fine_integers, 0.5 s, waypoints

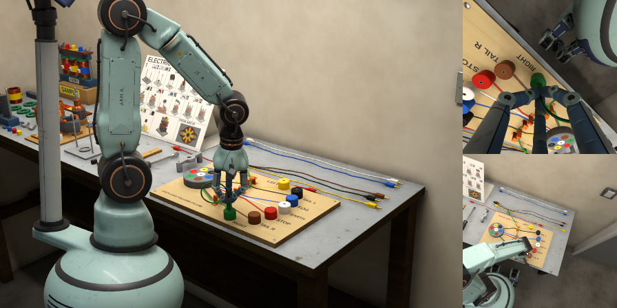R 196 -138 77, -1 10 -100, -12 99 10, 2, tips 0 -8 146, 9 4 147, -8 5 147. Base. Camera -943 -977 782, 75 54 -38, 57 -82 -5
19589,-13831,7728,1899,-31285,-1551,202,0,-818,14598,857,435,14655,-787,483,14663,0,0,0

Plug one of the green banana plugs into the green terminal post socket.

19022,-13574,11048,1824,-31294,-1513,2313,0,-1940,14682,1641,970,14658,-1652,919,14678,1,-4,-1
